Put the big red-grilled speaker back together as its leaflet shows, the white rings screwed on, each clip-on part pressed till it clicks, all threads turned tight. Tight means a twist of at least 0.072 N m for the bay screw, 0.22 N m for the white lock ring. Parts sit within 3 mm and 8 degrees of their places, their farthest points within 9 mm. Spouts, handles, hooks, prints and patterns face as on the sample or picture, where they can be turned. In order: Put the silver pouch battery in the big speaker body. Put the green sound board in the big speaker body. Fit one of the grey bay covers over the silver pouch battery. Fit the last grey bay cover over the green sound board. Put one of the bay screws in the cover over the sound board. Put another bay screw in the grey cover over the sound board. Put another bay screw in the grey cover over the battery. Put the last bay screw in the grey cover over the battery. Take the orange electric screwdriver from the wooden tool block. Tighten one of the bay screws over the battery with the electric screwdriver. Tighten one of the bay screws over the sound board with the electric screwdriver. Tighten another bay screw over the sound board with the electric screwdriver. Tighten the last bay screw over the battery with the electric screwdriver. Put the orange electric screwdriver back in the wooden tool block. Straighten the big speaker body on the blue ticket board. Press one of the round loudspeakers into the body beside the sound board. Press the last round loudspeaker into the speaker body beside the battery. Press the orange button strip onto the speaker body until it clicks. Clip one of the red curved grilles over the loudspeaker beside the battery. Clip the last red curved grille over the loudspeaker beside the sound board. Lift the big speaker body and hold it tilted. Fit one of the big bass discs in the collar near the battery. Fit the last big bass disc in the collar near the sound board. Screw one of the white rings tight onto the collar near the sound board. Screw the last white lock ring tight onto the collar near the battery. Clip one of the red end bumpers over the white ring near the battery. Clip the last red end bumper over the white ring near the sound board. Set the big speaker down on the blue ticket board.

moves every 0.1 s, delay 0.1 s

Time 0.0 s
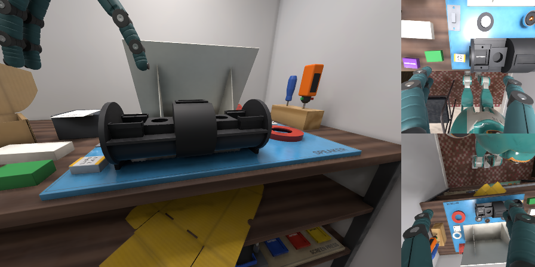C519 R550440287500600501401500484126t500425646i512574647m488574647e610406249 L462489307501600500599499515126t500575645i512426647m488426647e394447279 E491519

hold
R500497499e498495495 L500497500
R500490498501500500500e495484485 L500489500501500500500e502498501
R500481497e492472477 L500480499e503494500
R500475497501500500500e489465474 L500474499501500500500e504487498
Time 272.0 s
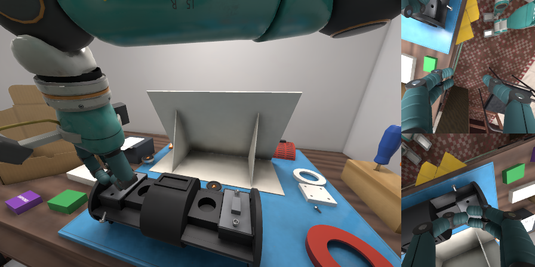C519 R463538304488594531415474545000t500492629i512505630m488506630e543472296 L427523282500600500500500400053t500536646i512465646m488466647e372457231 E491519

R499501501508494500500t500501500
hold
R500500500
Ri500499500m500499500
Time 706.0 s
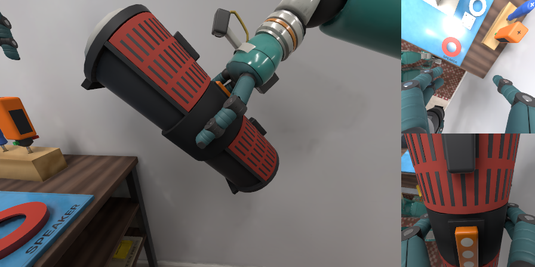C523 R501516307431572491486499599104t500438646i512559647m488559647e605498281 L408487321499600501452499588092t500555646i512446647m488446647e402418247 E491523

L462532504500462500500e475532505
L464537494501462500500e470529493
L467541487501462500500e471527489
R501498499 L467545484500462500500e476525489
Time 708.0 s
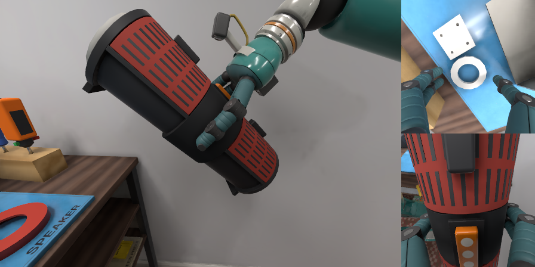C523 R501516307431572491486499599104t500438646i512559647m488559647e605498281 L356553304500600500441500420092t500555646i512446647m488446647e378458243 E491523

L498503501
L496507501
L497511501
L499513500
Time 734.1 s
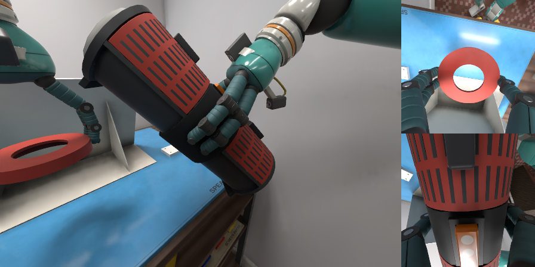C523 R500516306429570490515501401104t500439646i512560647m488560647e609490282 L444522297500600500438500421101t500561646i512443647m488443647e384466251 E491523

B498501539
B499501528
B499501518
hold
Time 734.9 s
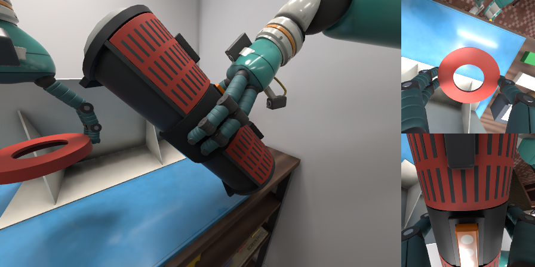C523 R500516306429570490515501401104t500439646i512560647m488560647e609490282 L444522297500600500439500421101t500561646i512443647m488443647e384466252 E491523

hold
R502499505 L500496500500499498500
R504502512500500499500 L501491501501498496500
R505506523500499499500 L502483502501496493500
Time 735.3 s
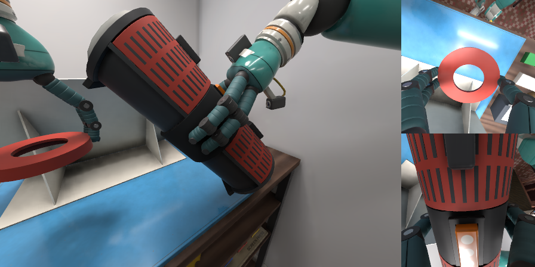C523 R501517309430570490515501401104t500439646i512560647m488560647e608490282 L444520297503600501440502420101t500561646i512443647m488443647e383466251 E491523

R504510530500498498500 L503476502501493489500
R497517526 L504467504501491484500
R488521516 L505461506501489480500
R486517505 L511461511500487476500
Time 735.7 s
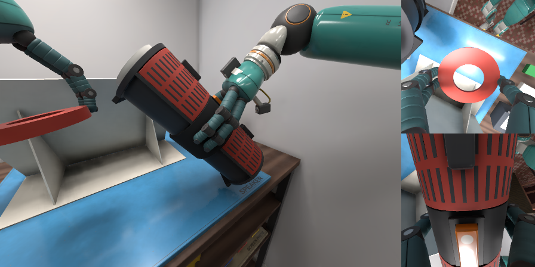C523 R500526320431572488517500401104t500439646i512560647m488560647e601494285 L447506299526597504453516413101t500561646i512443647m488443647e379463245 E491523

R490509500 L519466517498486473500
R496503499 L526480523497488474500
L529493525497490477500
L526499523497492481500
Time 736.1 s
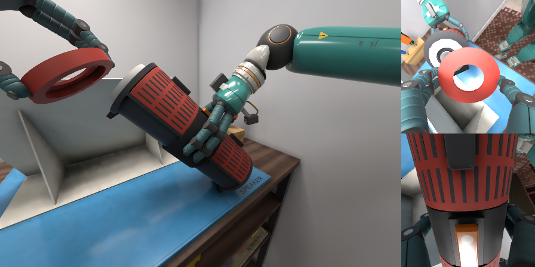C523 R497529320431572489516500401104t500439646i512560647m488560647e599495286 L458497309559580508479526406101t500561646i512443647m488443647e379468246 E491523

L520500518498494486500e506512508
L513500511499496491500
L508500506499497494500
L504501503
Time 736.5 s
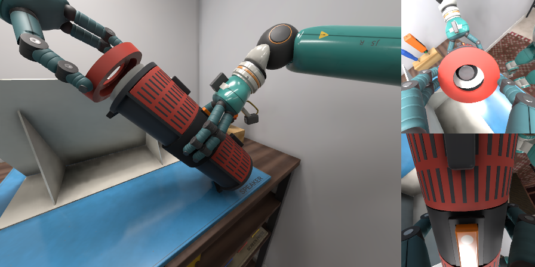C523 R497529320431572489516500401104t500439646i512560647m488560647e599495286 L465497315570570511489525404101t500561646i512443647m488443647e382473249 E491523

hold
L500499499
hold
L500500499
L502502500501500500500
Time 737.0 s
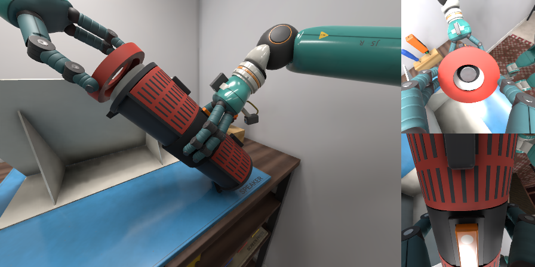C523 R497529320431572489516500401104t500439646i512560647m488560647e599495286 L465497315570570511490525404101t500561646i512443647m488443647e382473249 E491523

L504505500
L505506500
L505505500
L505504500
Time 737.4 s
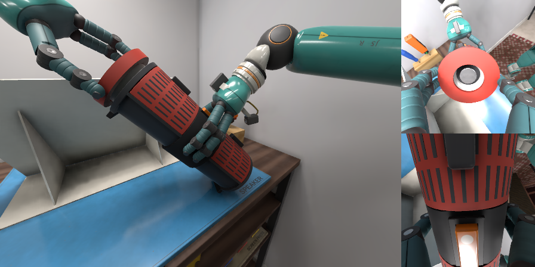C523 R497529320431572489516500401104t500439646i512560647m488560647e599495286 L467499315570570512490526404101t500561646i512443647m488443647e382474249 E491523

L504504500
hold
L500500500
hold
hold
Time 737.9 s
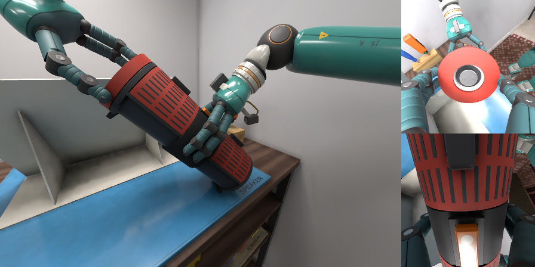C523 R497529320431572489516500401104t500439646i512560647m488560647e599495286 L468500315570570512490526404101t500561646i512443647m488443647e383475250 E491523

L501500499
L502502500
L504504500
Ri500471500 L505505500
L507506500
L507507500
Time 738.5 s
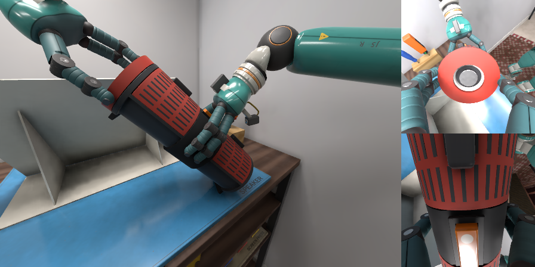C523 R497530320432572489516500401104t500439646i512560647m488560647e600496285 L469501316570570512490526404101t500561646i512443647m488443647e383475251 E491523

Ri500469500m500469500 L508508500
L509510500
L510511500
L510511500
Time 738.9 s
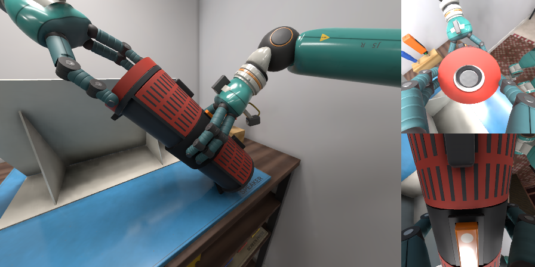C523 R498530320432572489516500401104t500439646i512560647m488560647e600496285 L470502316570570512490527404101t500561645i512444646m488444647e384476251 E491523

R496494499 L510512500
hold
hold
L501504498t500480502i500514501m500515501
L494498496t500499500i500500501m500500501
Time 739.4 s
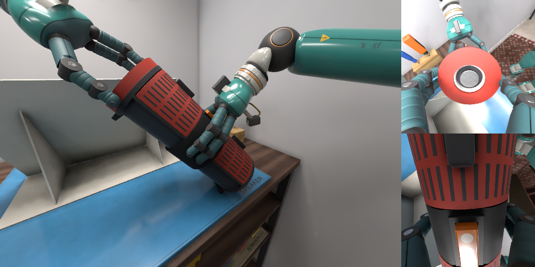C523 R498530320432572489516500401104t500439646i512560647m488560647e600496285 L470502316570570512490526404101t500562645i512444646m488444646e384476251 E491523

L494496497t500502500i500499500m500499500
L497496498t500503500i500498500m500498500
L498498498t500504500i500498500m500498500
L498498499t500506500i500493500m500493500
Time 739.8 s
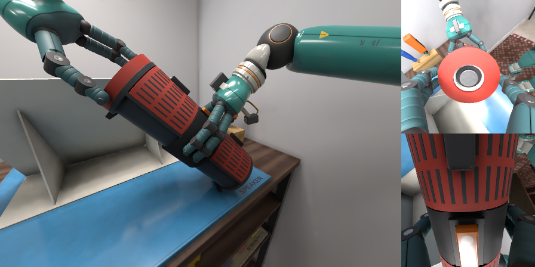C523 R497529320431572489517501401104t500439646i512560647m488560647e599495286 L468500315570570512490526404108t500565645i512440646m488440646e383475250 E491523

L498497499t500506500i500490500m500490500
L497497499t500503500i500493500m500492500
L494495499t500500501m500497500
L492493498
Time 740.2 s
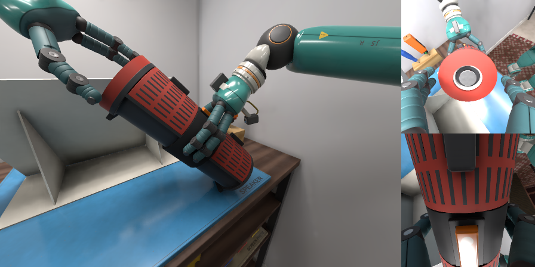C523 R497529320431572489516500401104t500439646i512560647m488560647e599495286 L467499315570570512490526404122t500570645i512431646m488431646e382475249 E491523

L491491498i500501500m500501500
L491491498
L494494499
hold
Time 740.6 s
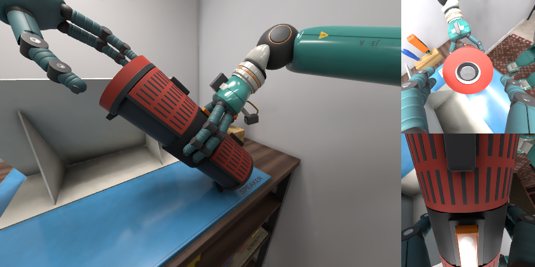C523 R497529320431572489516500401104t500439646i512560647m488560647e599495286 L463496314571570512490526404121t500570646i512432646m488432647e381473247 E491523

hold
hold
L498496499
L494491498
L487484497500500503500
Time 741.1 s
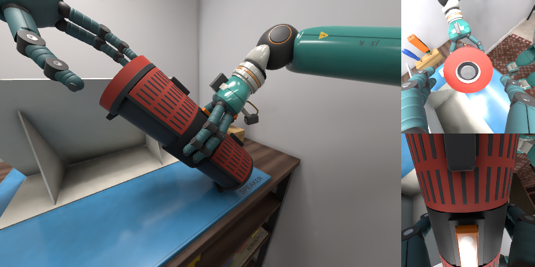C523 R497529320431572489516500401104t500439646i512560647m488560647e599495286 L462494314571570512490526404121t500570646i512432646m488432647e380472247 E491523

L481479497499500507500
R501494500 L473480497497500517500
R501490500 L467484497495500527500
R501483500 L465486497494500532500
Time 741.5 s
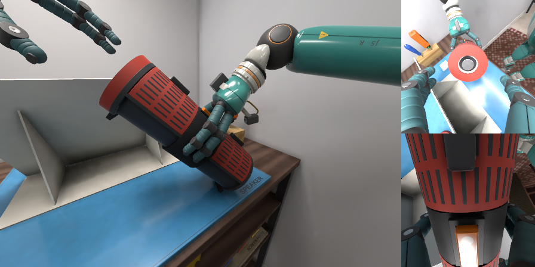C523 R497528320431572489516500401104t500439646i512560647m488560647e599495286 L452486313556582509485521403121t500570646i512432646m488432647e382461248 E491523

R501479500 L466488497494500534500
R501477500 L470489498495500531500e518470512
R501478499 L475492498496500525500e515473508
R501482499 L483495499497500517500e510479504
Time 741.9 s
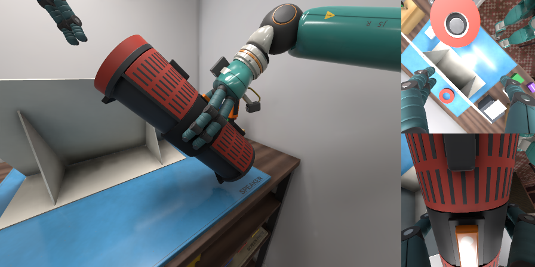C523 R497520320431572489516500401104t500439646i512560647m488560647e599490287 L437481312514599502479505402121t500570646i512432646m488432647e389448253 E491523

R501488500 L490497499499500510500e506487502
R500493500 L495498499500500505500e503494501
L499498499500500502500
hold
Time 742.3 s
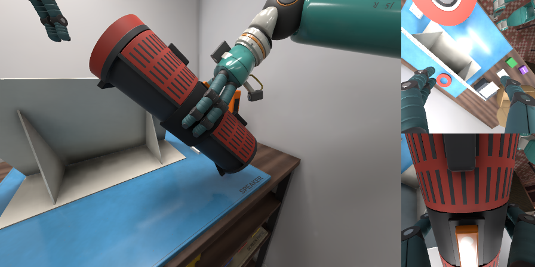C523 R497516320431572489516500401104t500439646i512560647m488560647e599489288 L432480311500600500479500402121t500570646i512432646m488432647e391444253 E491523

R501498500
hold
hold
L500501499
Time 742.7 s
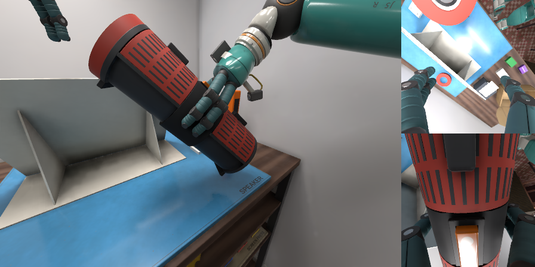C523 R497516320431572489516500401104t500439646i512560647m488560647e599489288 L433480311500600500479500402121t500570646i512432646m488432647e391444253 E491523

hold
hold
hold
B500500497
B500500487
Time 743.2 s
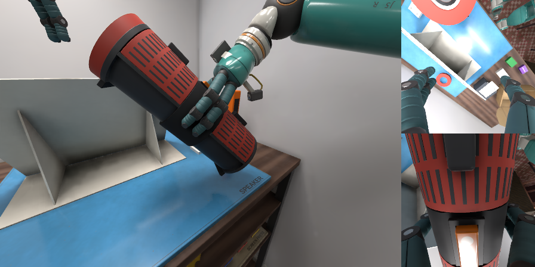C523 R497516320431572489516500401104t500439646i512560647m488560647e600489287 L433480311500600500479500402121t500570646i512432646m488432647e391444254 E491523

B500500474
L501500500 B500500460
B499500449
B499500439
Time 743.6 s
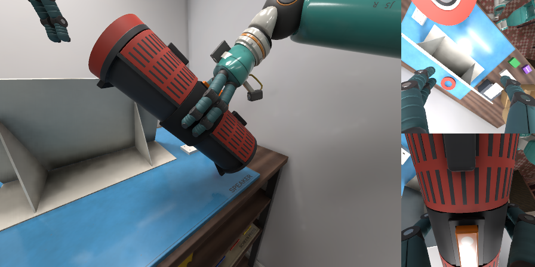C523 R497516320431572489516500401104t500439646i512560647m488560647e601489285 L433480312500600500479500402121t500570646i512432646m488432647e392444256 E491523

B499500433
B500499429
B500499427
B499500428
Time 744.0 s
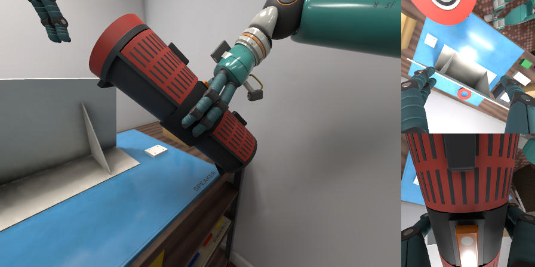C523 R497516320431572489516500401104t500439646i512560647m488560647e602489285 L433480312500600500479500402121t500570646i512432646m488432647e392444257 E491523

B499500432
B499500439
B500500448
B500500459
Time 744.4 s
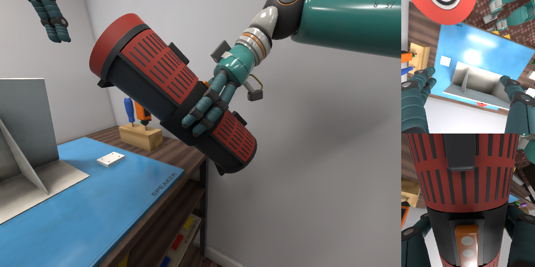C523 R497516320431572489516500401104t500439646i512560647m488560647e599489288 L433480311500600500479500402121t500570646i512432646m488432647e391444254 E491523

B500500471
B500500485
hold
hold
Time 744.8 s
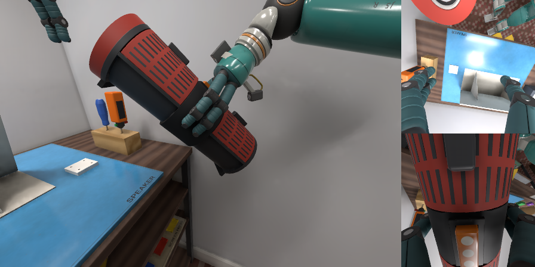C523 R497516320431572489516500401104t500439646i512560647m488560647e599489288 L433480311500600500479500402121t500570646i512432646m488432647e390444253 E491523

hold
hold
hold
L495500497500499500500t500501500i500498500m500499500
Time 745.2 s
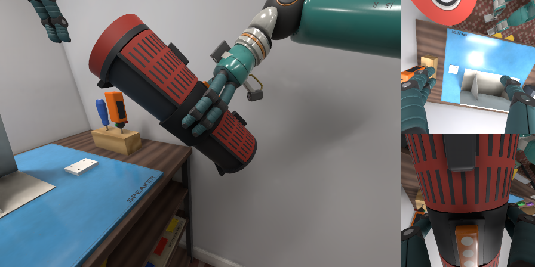C523 R497516320431572489516500401104t500439646i512560647m488560647e599489288 L433480312500600500479500402121t500570646i512432646m488432647e390444253 E491523

L488500495500498500500e493495490
L477500492500497500500m500499500e488492482
L467499489500496500500e483495477
L456499485500494500500
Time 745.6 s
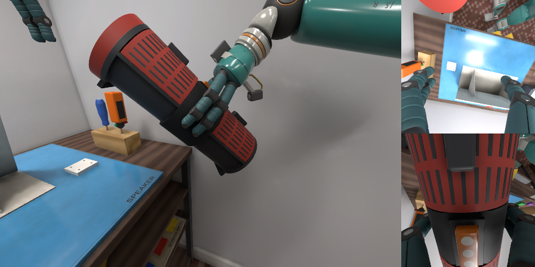C523 R497516320431572489516500401104t500439646i512560647m488560647e599489288 L423480308500600500484500401123t500571646i512430646m488431646e385442247 E491523

L449500483500493500500
L446499482500493500500
L446500481500493500500
L446500481500493501500
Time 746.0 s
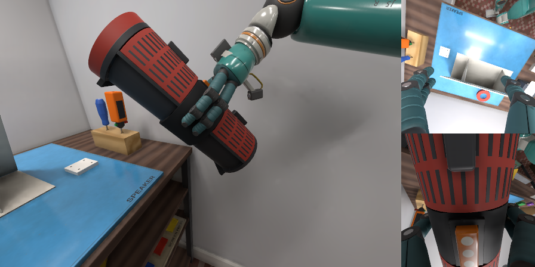C523 R497516320431572489516500401104t500439646i512560647m488560647e600489288 L403480302501600500493500400123t500571646i512430646m488430646e378443236 E491523

L446501482500493501500
L447508483500492500500e490501473
L450517483500492500500e491503473
L456528485500492501500e492507478
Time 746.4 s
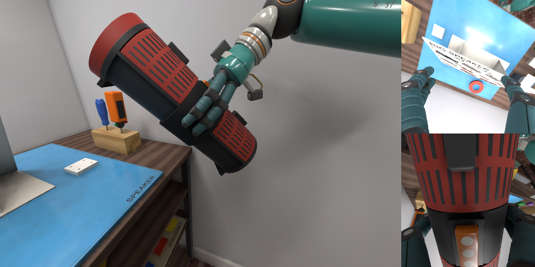C523 R497516320431572489516500401104t500439646i512560647m488560647e599489288 L376484293501600500506500400123t500571646i512430646m488430646e371445221 E491523

L462537487500492501500e493509481
L466543488500493500500
L466544489500493500500
L466544489500493500500
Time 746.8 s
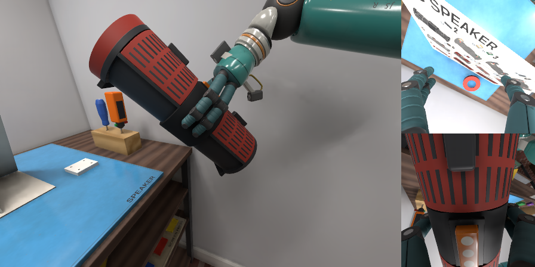C523 R497516320431572489516500401104t500439646i512560647m488560647e599489288 L360502288500600500517500402123t500571646i512430646m488431646e369449214 E491523

L466544488500493500500
L466544488501492500500
L466543489501492501500
L466543489500493501500
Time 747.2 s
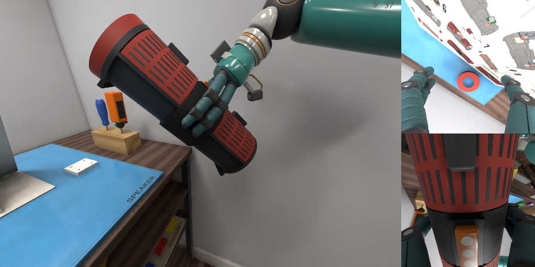C523 R497516320431572489516500401104t500439646i512560647m488560647e599489288 L345522283500600500529500404123t500571646i512430646m488431646e367454212 E491523

L467544489500493500500
L467544488500493500500
L467542489501493500500
L471537490501494501500
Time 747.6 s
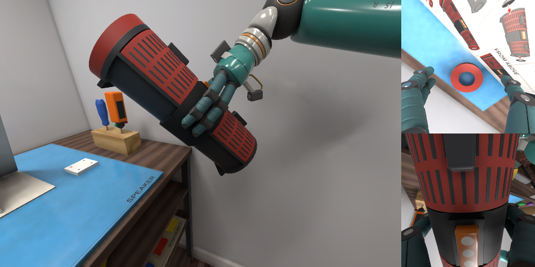C523 R497516320431572489516500401104t500439646i512560647m488560647e599489288 L330541278501600500539500408123t500571646i512430646m488431646e367463216 E491523

L477530492500495501500
L483521494500496501500
L490513496
L495506498
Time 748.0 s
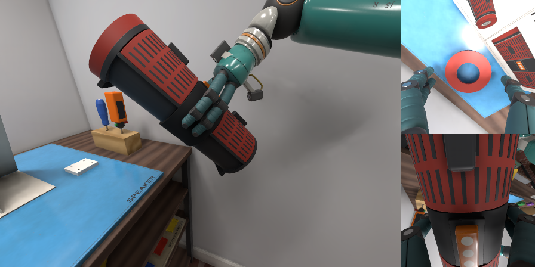C523 R497516320431572489516500401104t500439646i512560647m488560647e599489288 L322551275500600500544500410123t500571646i512430646m488431646e367471219 E491523

hold
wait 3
L500499500
hold
L500499500
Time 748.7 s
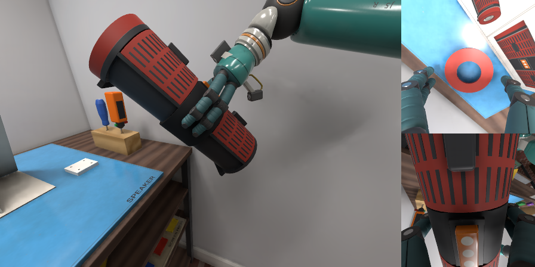C523 R497516320431572489516500401104t500439646i512560647m488560647e599489288 L322552275500600500544500410123t500571646i512430646m488431646e367471220 E491523

L500499500
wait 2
L499505498
L498510497
L499514498
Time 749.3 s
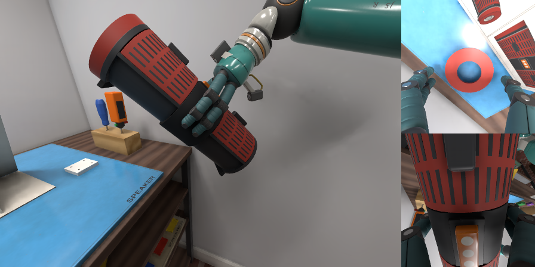C523 R497516320431572489516500401104t500439646i512560647m488560647e599489288 L321553275500600500544500410123t500571646i512430646m488431646e367472220 E491523

L500515499e501506506
L500514499500499500500
L500510500
L500506499
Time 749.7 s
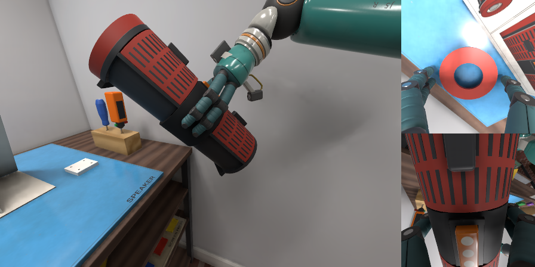C523 R497516320431572489516500401104t500439646i512560647m488560647e599489288 L321559275500600500545500411123t500571646i512430646m488431646e368475222 E491523

hold
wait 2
Lt500495500i500506500m500505500
hold
Lt500495500i500505500m500505500
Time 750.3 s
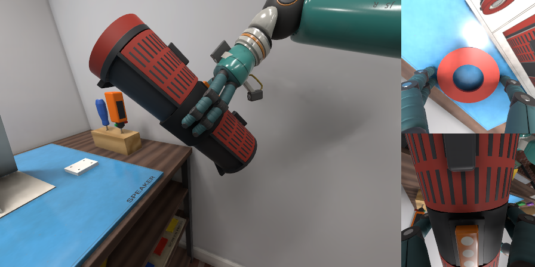C523 R497516320431572489516500401104t500439646i512560647m488560647e599489288 L321560275500600500545500411117t500568646i512434647m488433647e368475222 E491523

Li500505500m500505500
Lt500498500i500505500m500505500
Lt500498500i500505500m500505500
Lt500497500i500505500m500505500
Lt500497500i500505500m500505500
Lt500495501i500504501m500504501
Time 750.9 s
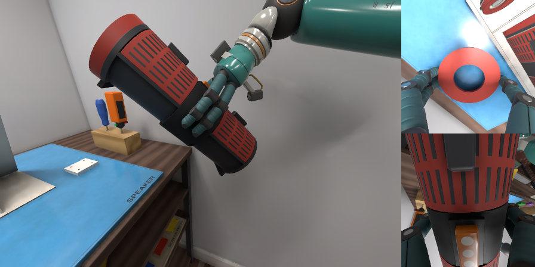C523 R497516320431572489516500401104t500439646i512560647m488560647e599489288 L321560274500600500545500411104t500563646i512442647m488442647e368475222 E491523

Lt500481502i500514501m500514501
Lt500467501i500524501m500524501
Lt500463499i500528500m500528500
Lt500462498i500531499m500530499
Lt500462498
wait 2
R501497499504495501500 L500494500
R501497497510490502500 L500487500
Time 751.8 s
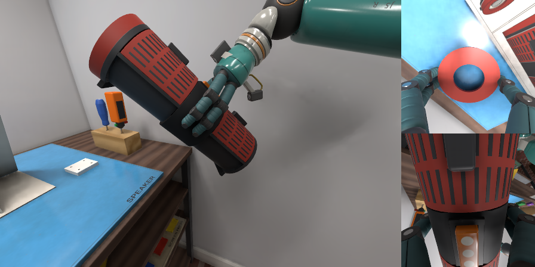C523 R497516320431572489517501402104t500439646i512560647m488560647e599489288 L321560274500600500545500411101t500561646i512443647m488443647e368475222 E491523

R502497496516484503500 L502476500500501499500
R503496495520479504500 L506466501500503498500
R503496494524475505500 L513456502501507496500
R503497494526473506500 L520451503502510495500
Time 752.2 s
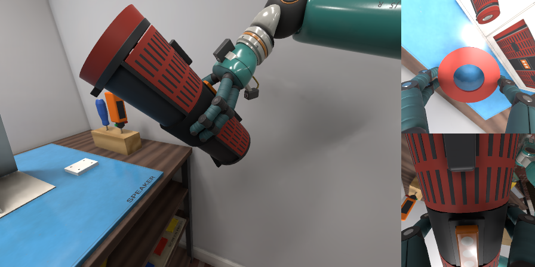C523 R497516318431572489542527413104t500439646i512560647m488560647e600491287 L323548275502600500542499409101t500561646i512443647m488443647e367467218 E491523

R503497494526472505500 L523449503502511494500
R503496494527472505500 L524448504501511493500
R502496494527472506500 L524448504502512493500
R502497494526472505500 L524448504502512493500
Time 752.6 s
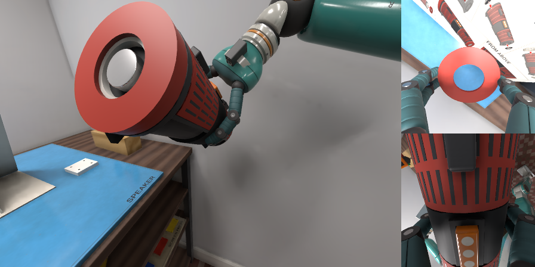C523 R498515316431571489566556450104t500439646i512560647m488560647e601493286 L332529277510599502528499404101t500561646i512443647m488443647e367459213 E491523

R502496494526473505500 L524448504502511493500e503484498
R503496494526473506500 L524449504503511493500e503485499
R503496494527472505500 L524449504504511493500e503486500
R503496494527472505500 L524449504504511494500
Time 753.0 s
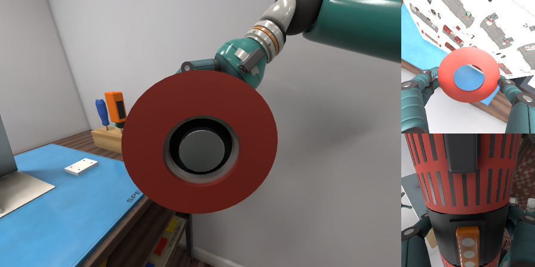C523 R499515313430570488569571514104t500440646i512561647m488561647e602495284 L344503279522598503508502400101t500561646i512443647m488443647e368451211 E491523

R503496494526473505500t500536499i500467500 L525449504504511494500
R503497494526473505500 L528452504504512493500
R502496494527472505500 L537463506504512493500
R502496493527472505500 L546475508505512493500
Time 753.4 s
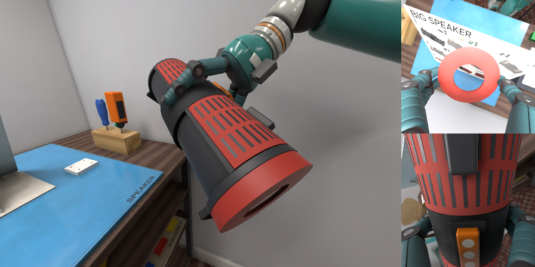C523 R500514310430570488547558567104t500440646i512561647m488561647e603497283 L357481281532595505491508401101t500561646i512443647m488443647e369447213 E491523

R503497494527473505500 L552488509505511493500
R503497494527473505500 L555496509506511493500
R503496494525474505500 L556500509506511493500
R502496495523477504500 L556500509506510493500
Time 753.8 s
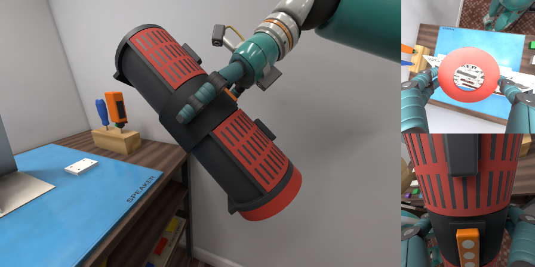C523 R500514308429570488509525596104t500439646i512560647m488560647e604499282 L380476285542591506475518405101t500561646i512443647m488443647e369447211 E491523

R502497496518482503500 L556501510506510493500e501497503
R501497497512488502500 L556501510507510494500e502497506
R501497499506494501500 L556500510507510494500
L555500509507510493500
